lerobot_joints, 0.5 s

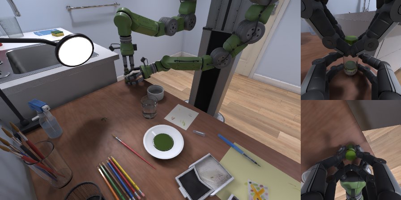R joints 3 -3 78 34 125 141 -117, 545 -223 99, 1 0 -100, -51 -86 0, 18, tips 18 -17 146, 18 17 146, -18 5 145, -18 -5 145. L joints -50 2 21 66 114 29 -35, 556 -231 38, 85 -46 -25, -47 -88 0, 30, tips 19 22 146, 18 -23 146, -18 -24 146, -18 23 146. Torso joints 631. Camera 971 411 459, -54 -58 -62, -73 69 -1
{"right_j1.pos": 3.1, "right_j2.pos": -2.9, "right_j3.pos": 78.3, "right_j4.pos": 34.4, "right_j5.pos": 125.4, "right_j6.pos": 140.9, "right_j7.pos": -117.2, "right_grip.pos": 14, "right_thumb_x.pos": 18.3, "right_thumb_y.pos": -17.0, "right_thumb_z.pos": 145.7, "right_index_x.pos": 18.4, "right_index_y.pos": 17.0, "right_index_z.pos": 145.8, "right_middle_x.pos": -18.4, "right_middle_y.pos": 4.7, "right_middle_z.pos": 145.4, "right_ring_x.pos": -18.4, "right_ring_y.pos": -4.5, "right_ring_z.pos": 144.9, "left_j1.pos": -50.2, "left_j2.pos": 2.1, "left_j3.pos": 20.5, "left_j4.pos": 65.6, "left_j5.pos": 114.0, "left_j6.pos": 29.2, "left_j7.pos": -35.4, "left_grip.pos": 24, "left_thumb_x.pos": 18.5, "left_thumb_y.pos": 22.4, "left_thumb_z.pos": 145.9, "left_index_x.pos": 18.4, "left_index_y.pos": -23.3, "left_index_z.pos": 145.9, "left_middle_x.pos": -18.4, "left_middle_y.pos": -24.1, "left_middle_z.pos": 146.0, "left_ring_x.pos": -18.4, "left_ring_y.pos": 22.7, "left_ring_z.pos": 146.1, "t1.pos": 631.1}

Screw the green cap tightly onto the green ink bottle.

{"right_j1.pos": 2.0, "right_j2.pos": 4.9, "right_j3.pos": 63.4, "right_j4.pos": 45.2, "right_j5.pos": 118.4, "right_j6.pos": 149.5, "right_j7.pos": -59.1, "right_grip.pos": 3, "right_thumb_x.pos": 18.5, "right_thumb_y.pos": 12.3, "right_thumb_z.pos": 130.1, "right_index_x.pos": 18.4, "right_index_y.pos": -22.7, "right_index_z.pos": 121.5, "right_middle_x.pos": -18.4, "right_middle_y.pos": -32.0, "right_middle_z.pos": 117.7, "right_ring_x.pos": -18.4, "right_ring_y.pos": 30.8, "right_ring_z.pos": 117.6, "left_j1.pos": -52.7, "left_j2.pos": 4.9, "left_j3.pos": 17.8, "left_j4.pos": 65.1, "left_j5.pos": 105.2, "left_j6.pos": 36.3, "left_j7.pos": -29.8, "left_grip.pos": 12, "left_thumb_x.pos": 18.4, "left_thumb_y.pos": 8.1, "left_thumb_z.pos": 139.9, "left_index_x.pos": 18.4, "left_index_y.pos": -0.6, "left_index_z.pos": 137.1, "left_middle_x.pos": -18.4, "left_middle_y.pos": 0.6, "left_middle_z.pos": 136.3, "left_ring_x.pos": -18.4, "left_ring_y.pos": -1.1, "left_ring_z.pos": 137.9, "t1.pos": 631.0}
